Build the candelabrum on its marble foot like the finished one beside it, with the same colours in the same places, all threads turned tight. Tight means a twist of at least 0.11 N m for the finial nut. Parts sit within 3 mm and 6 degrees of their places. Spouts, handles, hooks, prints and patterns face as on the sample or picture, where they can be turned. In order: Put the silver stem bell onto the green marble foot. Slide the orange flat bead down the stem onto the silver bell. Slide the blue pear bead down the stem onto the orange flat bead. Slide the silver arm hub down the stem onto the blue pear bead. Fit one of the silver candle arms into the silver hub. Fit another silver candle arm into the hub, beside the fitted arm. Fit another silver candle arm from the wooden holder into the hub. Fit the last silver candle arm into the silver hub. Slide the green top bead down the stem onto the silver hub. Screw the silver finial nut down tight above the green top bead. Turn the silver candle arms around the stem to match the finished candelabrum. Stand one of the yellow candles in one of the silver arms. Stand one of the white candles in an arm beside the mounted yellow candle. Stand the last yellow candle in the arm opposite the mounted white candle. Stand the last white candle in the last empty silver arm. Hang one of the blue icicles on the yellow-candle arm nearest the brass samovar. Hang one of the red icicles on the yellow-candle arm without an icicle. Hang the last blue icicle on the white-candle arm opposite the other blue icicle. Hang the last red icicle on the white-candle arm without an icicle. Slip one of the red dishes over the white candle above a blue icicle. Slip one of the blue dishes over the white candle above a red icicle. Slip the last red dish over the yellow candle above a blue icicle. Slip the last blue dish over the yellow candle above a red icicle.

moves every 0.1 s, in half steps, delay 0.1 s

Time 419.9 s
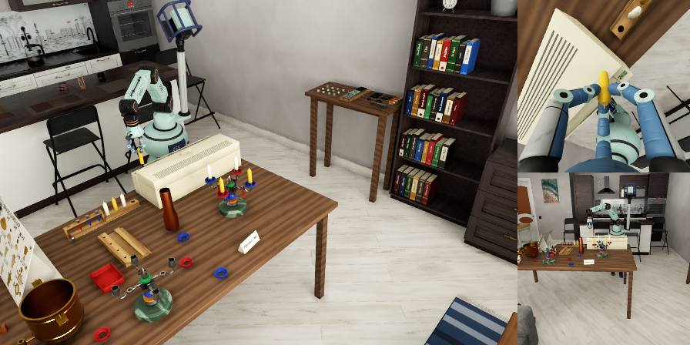C531 R331731708500600501417500556014t500486646i513508646m486508646e334653791

B476524574
B475524576
B476524574
B477523571
B479521565
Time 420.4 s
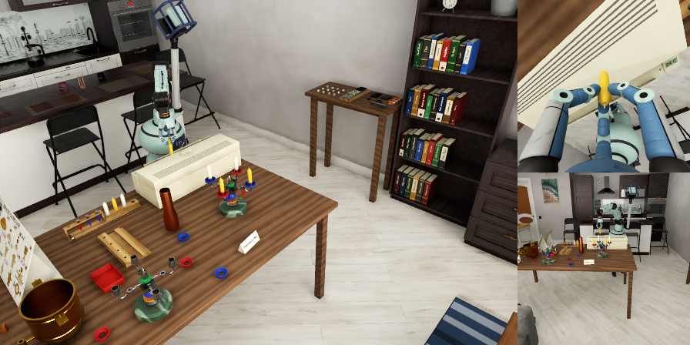C531 R368731731500600500405500531014t500486646i513508646m486508646e347653811

B482518556
B486515546
B489512535
B493508522
Ri484492491m516493491 B498503510
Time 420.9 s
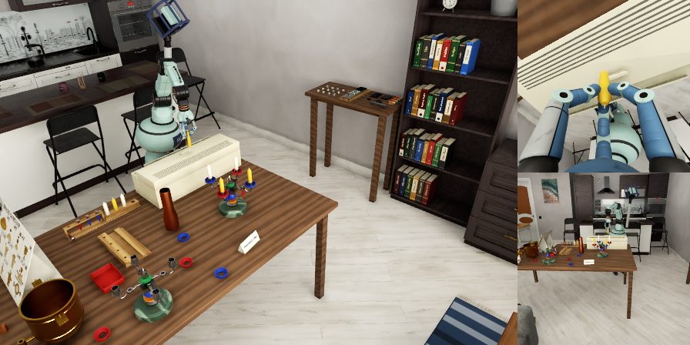C531 R388730751500600500401500513014t500486646i513508646m486508646e354653828

B506503509
B516507521
B527514538
B537520551
B544524561
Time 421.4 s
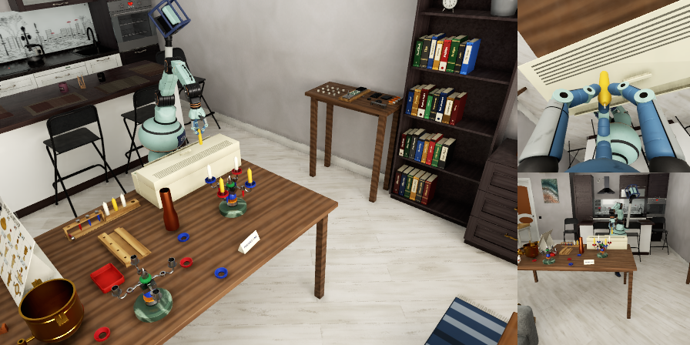C531 R407731759500600501400500504014t500487646i513508646m486508646e364653832

B549527569
B550528571
B550528570
B545525564
B539522555
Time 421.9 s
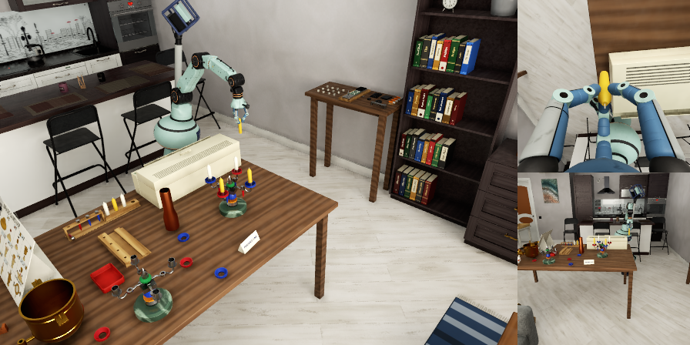C531 R465731792499600500402500479014t500487646i513508646m486508646e403653852

B530517544
B520511529
B509504514
B504501501
B507500493
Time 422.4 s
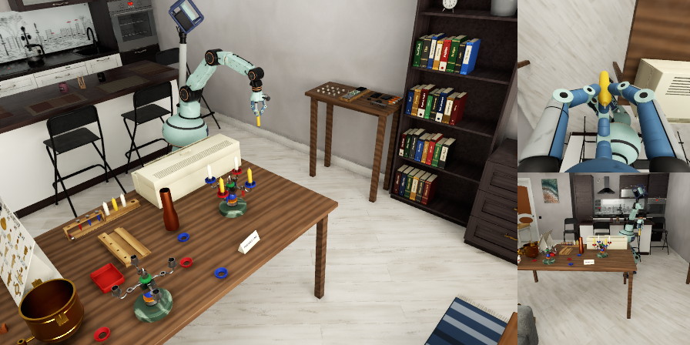C531 R488731813499600500406499467014t500487646i513508646m486508646e423653867

B515501488
B524502484
B531503480
B537503475
B543504471
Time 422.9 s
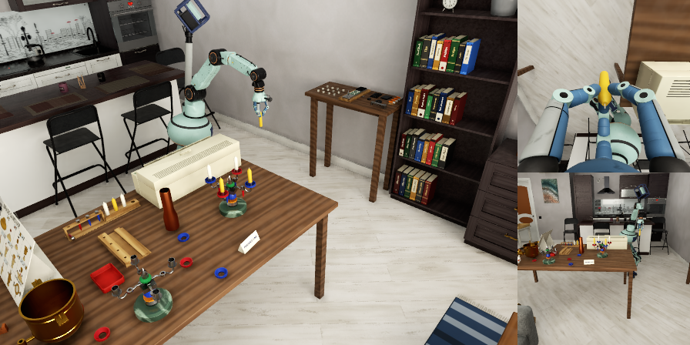C531 R493731809500600500404500473014t500487646i513508646m486508646e430653868

B549504467
B554504463
B557504460
B562504457
B565504455
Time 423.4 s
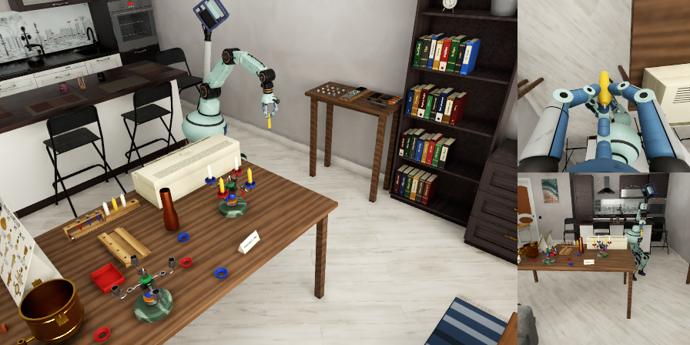C531 R507731801500600500401500486014t500487646i513508646m486508646e451653867

B568504453
B570504451
B572505450
B573505450
B573504450
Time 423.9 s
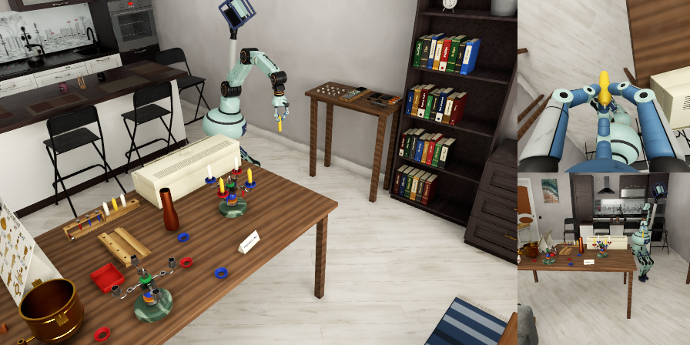C531 R523731787500600500400500504014t500487646i513508646m486508646e480653862

B572504450
B570504451
B567504454
B564504456
B562504457
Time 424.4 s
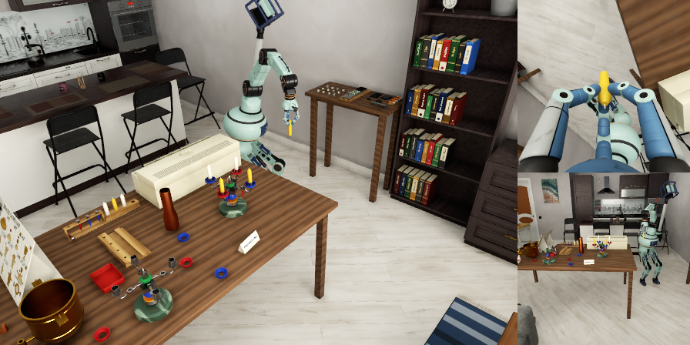C531 R537731770500600500403500522014t500487646i513508646m486508646e508653852

B556504461
B552504464
B547504468
B541504472
B535503476
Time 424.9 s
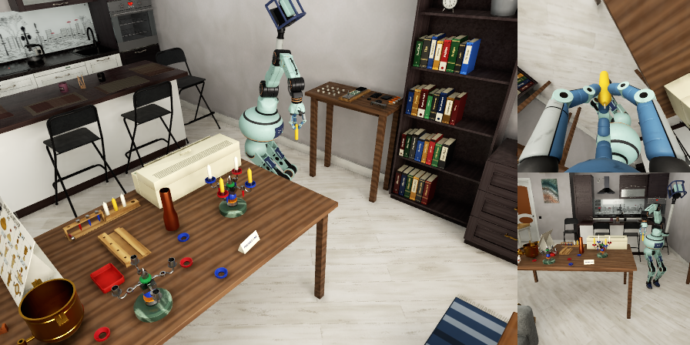C531 R546731755500600500407500536014t500487646i513508646m486508646e529653840

B528502480
B521502485
B514502490
B507501495
hold
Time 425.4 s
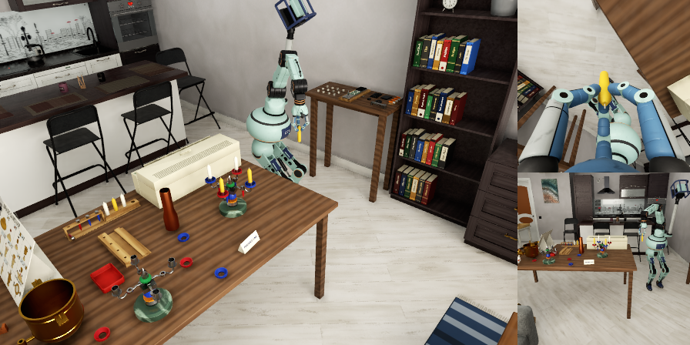C531 R549731749500600501409500541014t500487646i513508646m486508646e538653834

hold
B501500500
B503500498
B507501496
B511501494
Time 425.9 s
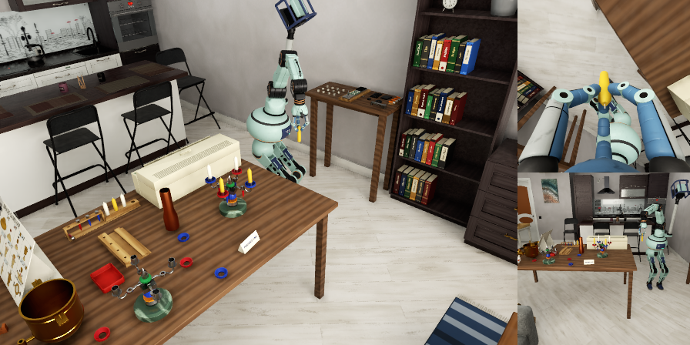C531 R549731748500600500409500542014t500487646i513508646m486508646e539653833

B515501491
B519501489
Ri483493490m516492491 B523501486
B527502484
B531502482
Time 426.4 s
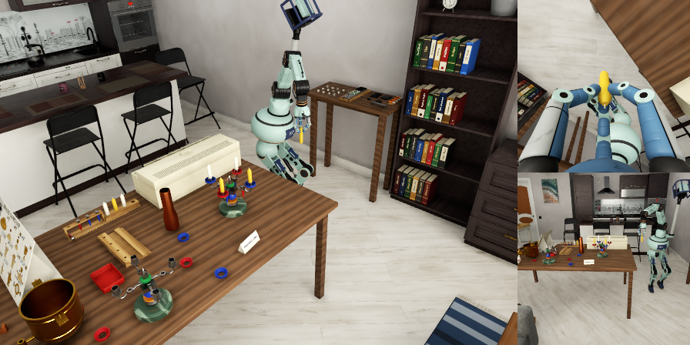C531 R551731743500600500411500545014t500487646i513508646m486508646e544653829

B534502480
B538502477
B542502475
B545502473
B549502471
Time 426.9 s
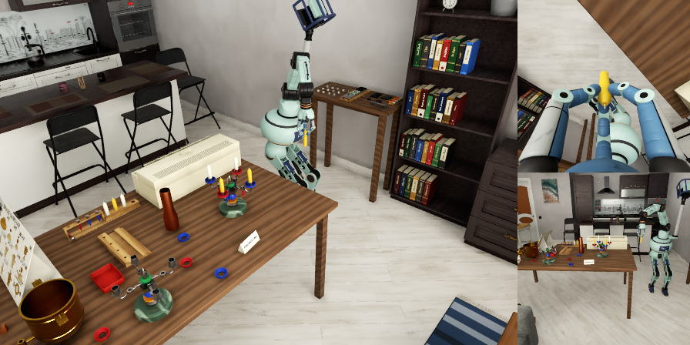C531 R556730732500600500415500553014t500487646i513508646m486508646e556653818

B552503469
B555503467
B558503466
B561502464
B563502462
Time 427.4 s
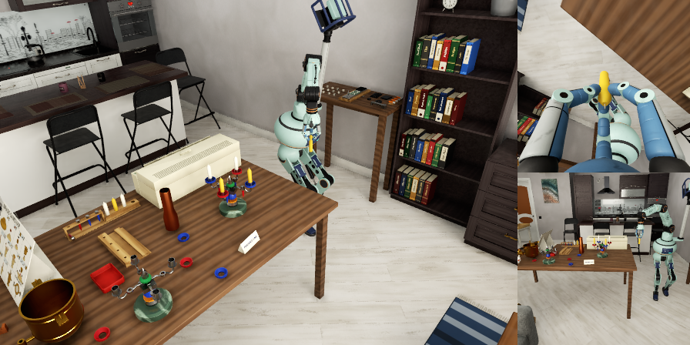C531 R562730714500600500422500563014t500487646i513508646m486508646e572653801

B565502461
B567503460
B568503460
B571503458
B572502457
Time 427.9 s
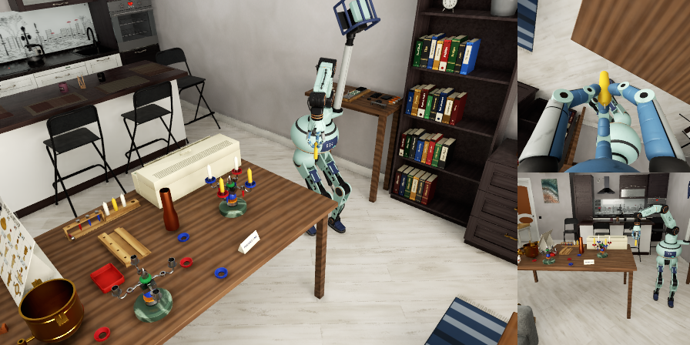C531 R566730692500600500432500574014t500487646i513508646m486508646e588653776

B573502457
B575502456
B575503455
B575503455
B575503455
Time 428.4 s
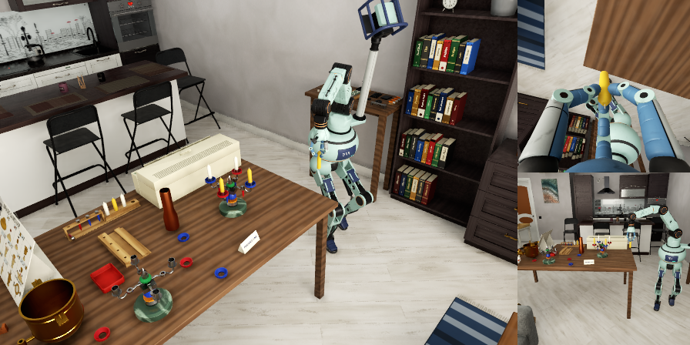C531 R566731667500600500446500584014t500487646i513508646m486508646e602653746

B575502455
B575502455
B576503455
B575503456
B575503456
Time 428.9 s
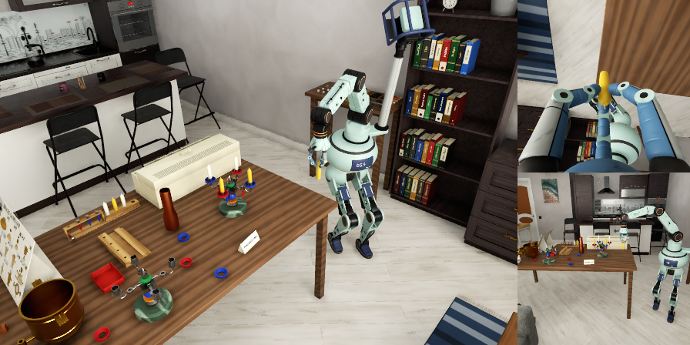C531 R562731642500600500460500592014t500487646i513508646m486508646e611653714

B574502456
B572502457
B570502458
B568503460
B565503461
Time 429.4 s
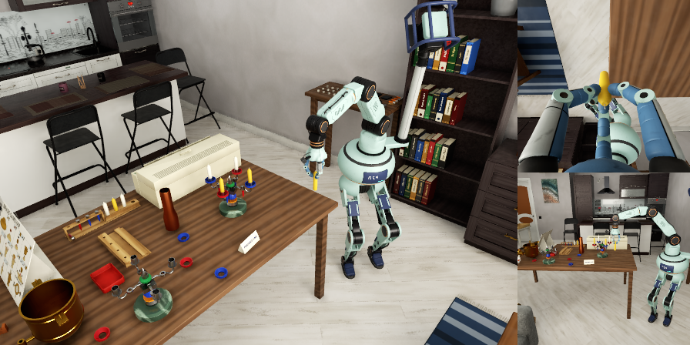C531 R555731618500600500476500597014t500487646i513508646m486508646e615653681

B564503462
B561502464
B559502465
B556502466
B553503468
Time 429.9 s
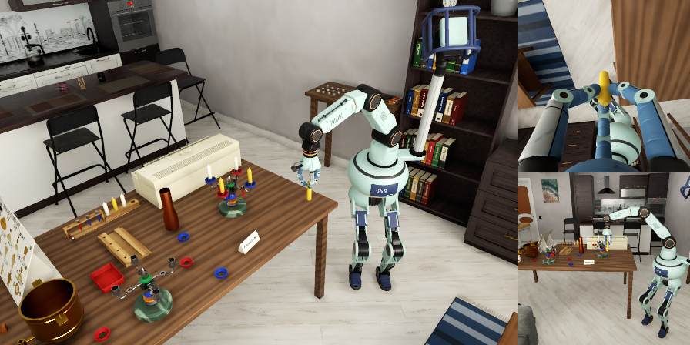C531 R545731600500600500490500599014t500487646i513508646m486508646e613653653

B550503470
B547503472
B544502474
B541502476
B537502478
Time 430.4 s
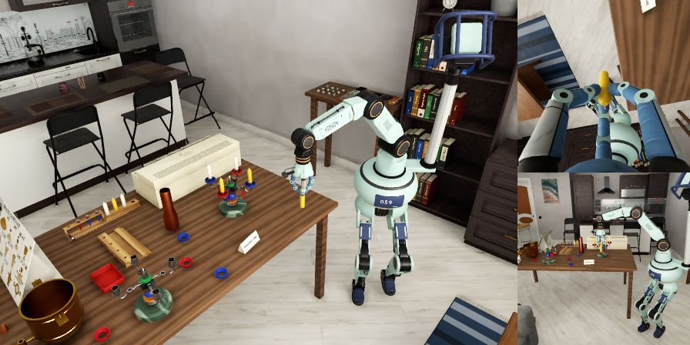C531 R536731586500600500500500600014t500487646i513508646m486508646e609653632

B533502480
Rt500511495i484492491m517493491 B529502483
B525501485
B521501488
B517501490
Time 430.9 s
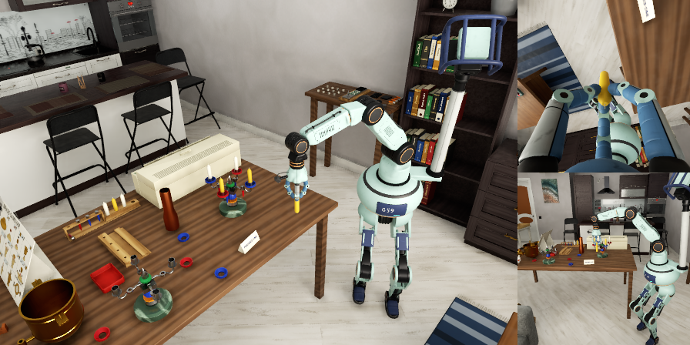C531 R529731578500600500507500600014t500487646i513508646m486509646e606653618

B513501492
B509501494
B505501497
hold
hold
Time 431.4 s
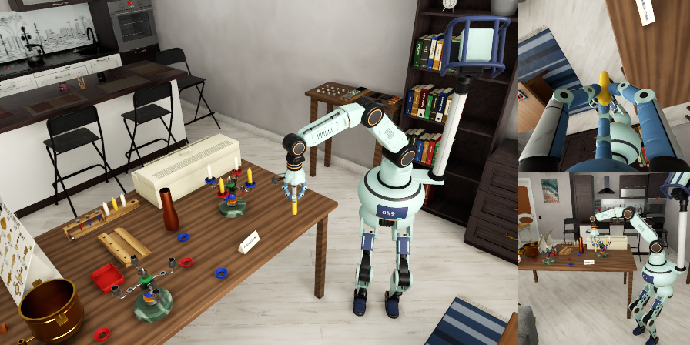C531 R527731576500600500509500600014t500487646i513508646m486509646e604653613

hold
hold
hold
B501500500
B505498498
B512496497
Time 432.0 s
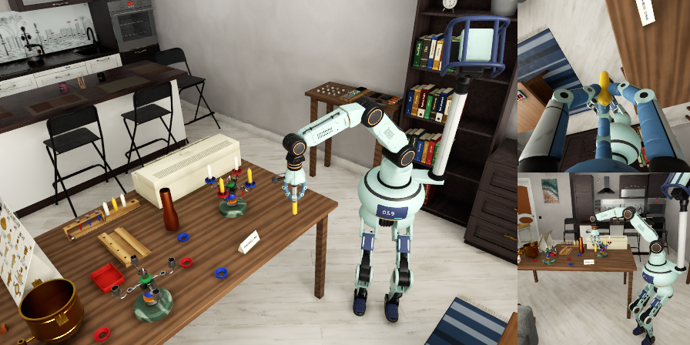C531 R527731576500600500509500600014t500487646i513508646m486509646e604653613

B518495495
B524493493
B530491492
B536490491
B541488489
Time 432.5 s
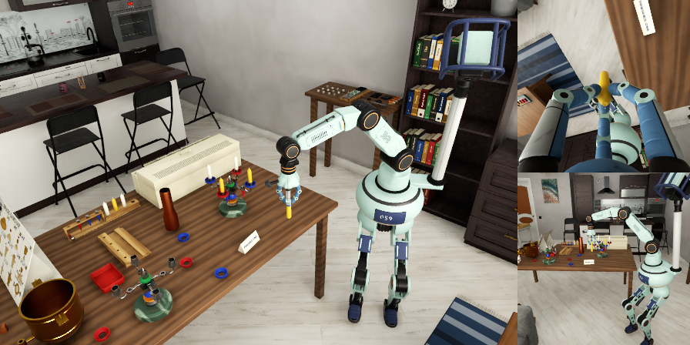C531 R519730568500600500512500599014t500487646i513508646m486509646e598653604

B545486487
B549485486
B554484485
B558483484
B561481483
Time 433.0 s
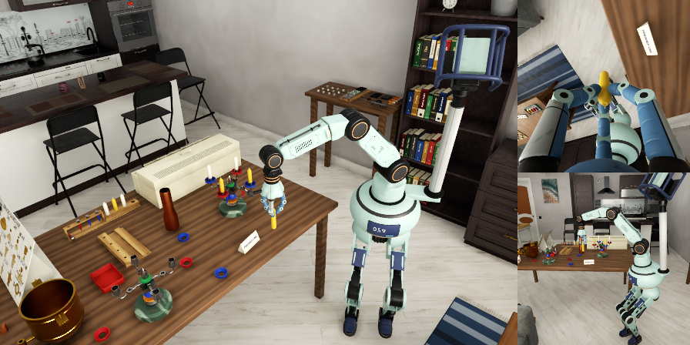C531 R502730551500600500517500599014t500487646i513508646m486509646e583653584

B564480483
B566480482
B567480481
B569479480
B570478481
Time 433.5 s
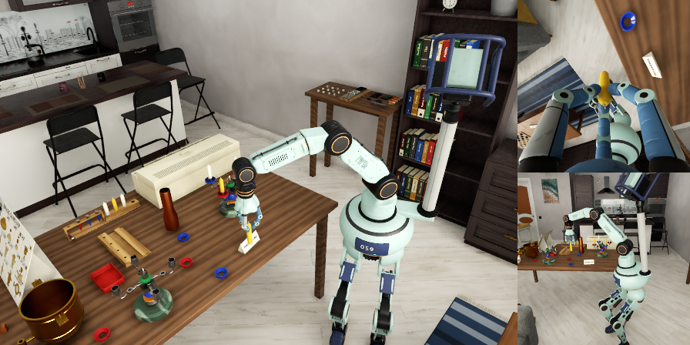C531 R477730530500600500524500597014t500487646i513508646m486509646e560653558

B571478481
B570478481
B569479481
Ri483493491m516491491 B568480481
B566480481
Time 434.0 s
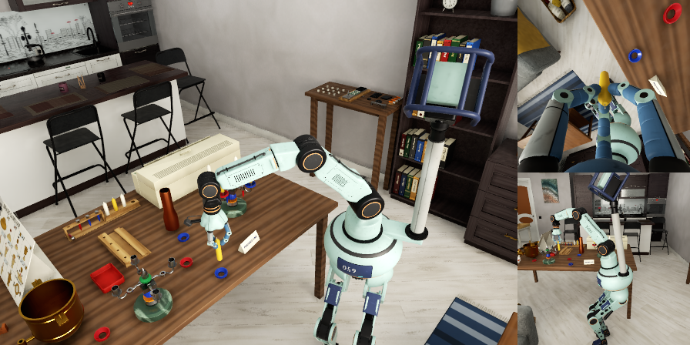C531 R448731509500600500531500595014t500487646i513508646m486509646e534653531

B563480482
B561481483
B558483485
B554484486
B549485486
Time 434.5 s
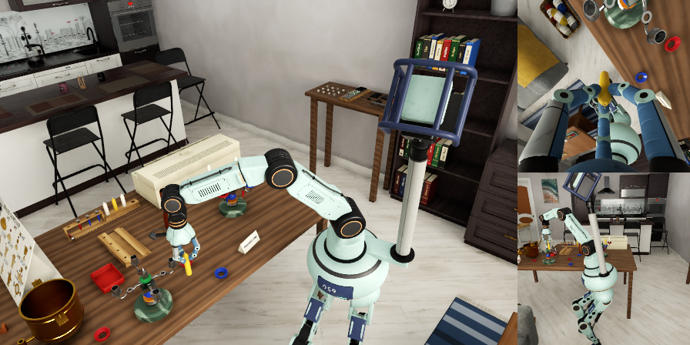C531 R423731493500600500537500593014t500487646i513508646m486508646e509653509

B543487487
B538489489
B534490491
B529491492
B523493494
